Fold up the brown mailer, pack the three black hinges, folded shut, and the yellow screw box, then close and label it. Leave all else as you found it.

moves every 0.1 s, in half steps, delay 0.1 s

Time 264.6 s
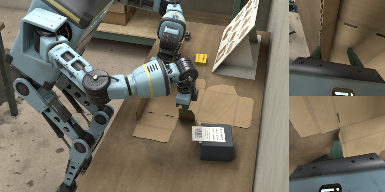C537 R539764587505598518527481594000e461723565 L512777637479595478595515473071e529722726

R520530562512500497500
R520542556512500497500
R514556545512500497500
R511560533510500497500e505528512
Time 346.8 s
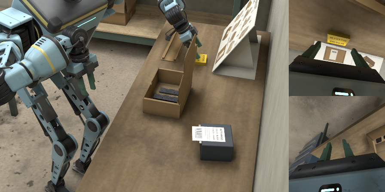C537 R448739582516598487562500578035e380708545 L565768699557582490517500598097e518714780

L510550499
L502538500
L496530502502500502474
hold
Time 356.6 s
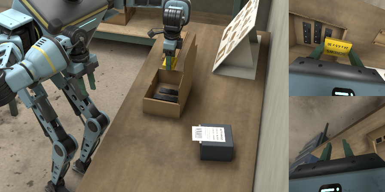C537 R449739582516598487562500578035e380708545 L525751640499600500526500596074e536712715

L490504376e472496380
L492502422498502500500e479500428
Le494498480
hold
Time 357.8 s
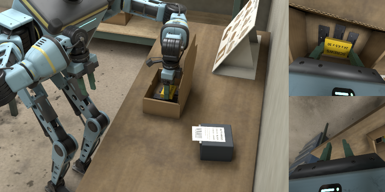C537 R449739582516598487562500578035e380708545 L524774623500600500529500596074e532723700

L500522500
hold
hold
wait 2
L500456500
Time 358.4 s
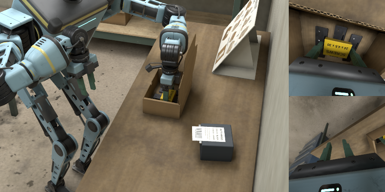C537 R448739582516598487562500578035e380708545 L524777623500600500529500596085e531724700

L498410500
L496390500500502500500
L494396503498510500460e504444500
L493406511493534495460
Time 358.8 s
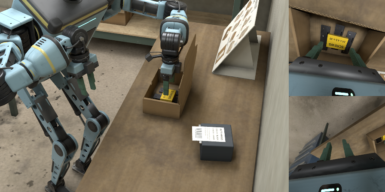C537 R448739582516598487562500578035e380708545 L524761624501600500530500595085e532717700

L492416519489560491460
L490430521487574489465
L492438523485578487500
L490444523485580487500
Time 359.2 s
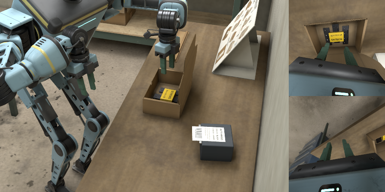C537 R448739582516598487562500578035e380708545 L522743627505599491564504577041e534708705

L490448519485574489500e508484543
L493468511491546493500
L496490504498516498500
hold
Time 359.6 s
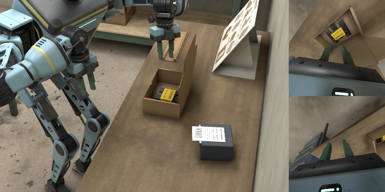C537 R448739582516598487562500578035e380709544 L520733631505597478593503537035e536705713

hold
L500500500500500500500
L500500500
B500498504
B499493516
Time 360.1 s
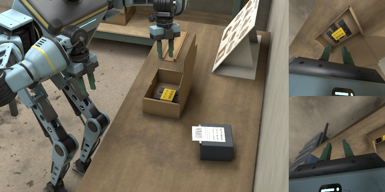C537 R448739582516598487562500578035e380709545 L520732631505597478593503535035e536705713

B499486533
B498479548
B498473559
B498470565
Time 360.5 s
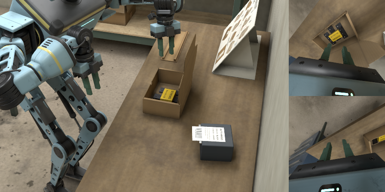C537 R454739583517598489555500584035e390709539 L521732638507597479590503544035e529705721

B498470567
B499472563
B499476554
B499482541
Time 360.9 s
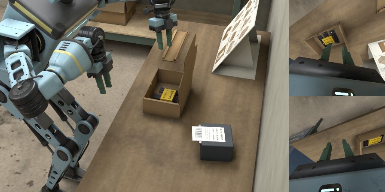C537 R466739585519598492537500593035e411709530 L520732653511597480580503560035e512705736

B499489525
hold
hold
R540488498503466494500 L525494508492528497500 B500500500
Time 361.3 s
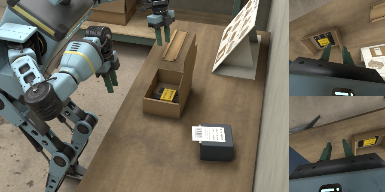C537 R470739587520598494529500596035e421709528 L519732659513597481574503567035e504705741

R578476492509432487500 L550486513483556496500
R589472489511418485500 L560482516479566494500
R590472491508418483500 L558482516479568494500
R588472493508418483500 L556482519479568492500
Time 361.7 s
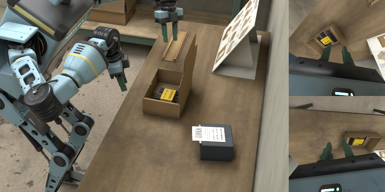C537 R483735585527596508489494599035e421711528 L528730661507595469592506539035e503708746

R588470491510418483500e530504515 L558482516479568492500
R585472490510418483500 L565484512481564492500
R583472490508418481500 L573488507483558494500
R581476490508426483500 L574494497489538495500
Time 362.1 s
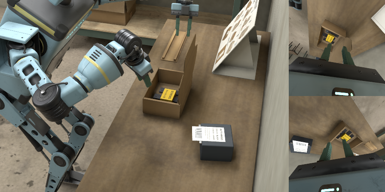C537 R502729583526591532434493574035e428712531 L541726665492589455599503489035e503711745

R579478488507434485500 L573502487494518497500e511476433
R579486484505452487500 L553504487e507476449
R579496482501474492500 L523502494502502498500
R572502481500488496500 L504500500502500498500
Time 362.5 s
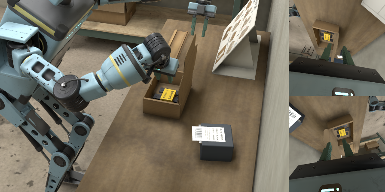C537 R520724580516587547406499535035e442710542 L555726663485586451596501471035e506707732

R545500488498494498500
hold
R502500498
R500500498
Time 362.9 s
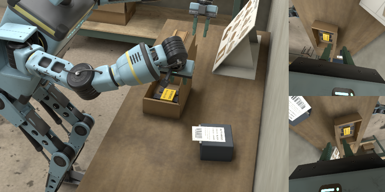C537 R530724578514587548404500529035e450707551 L556726663485586452596500471035e506706732

R500506504500502500496 L500506498500500500495
R506532520 L494532482
R512562535500500500496 L488560463500500500496
R514578543e504536504 L485574453
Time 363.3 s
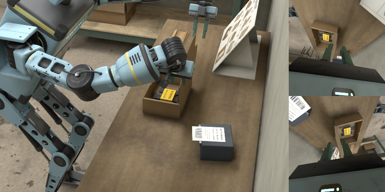C537 R530727579515587548404500530031e450709551 L555728661485587452596500471030e506708732

R512574541500500500496e502532504 L488572457500500500496
R507544525e500524504 L492544477
R501516508500500500496 L495514492500500500496
R500500500
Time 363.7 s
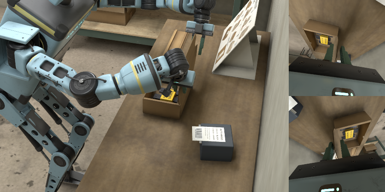C537 R533741587515587548404500529019e451716552 L552742653485587452596500471018e506716730

R500500500500500500496 L500500500500500500496
hold
R500500500500500500496 L500500500500500500496
hold
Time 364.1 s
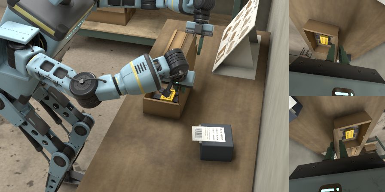C537 R533742587515587548404500529011e451716552 L552742653485587452596500471010e506716730

R500500500500500500497 L500500500500500500497
hold
R500500500500500500497 L500500500500500500497
hold
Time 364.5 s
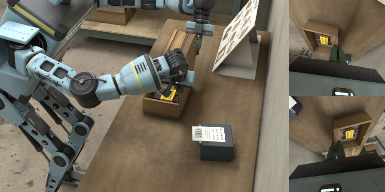C537 R533742587515587548404500529002e451716552 L552742653485587452596500471003e506716730

hold
hold
R498500500500504500500 L500500500500494500500
R492500503500532500505 L492500501498472500505
R487500507500560500500 L482500502494450501500
